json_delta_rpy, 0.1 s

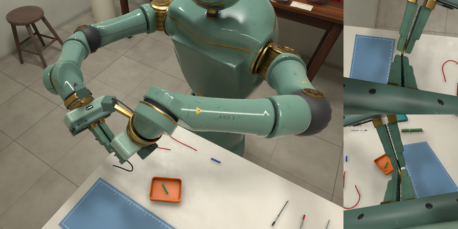R 680 56 136, 10 86 -50, 98 0 20, 5. L 679 91 142, 21 -44 -87, -98 -7 -20, 2. Camera 829 374 639, -49 -42 -77, -65 76 0

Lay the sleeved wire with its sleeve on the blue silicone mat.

{"right": {"grip": 0.00}, "left": {"position": {"x": 0.7, "y": -1.9, "z": 0.1}, "grip": 0.03}}
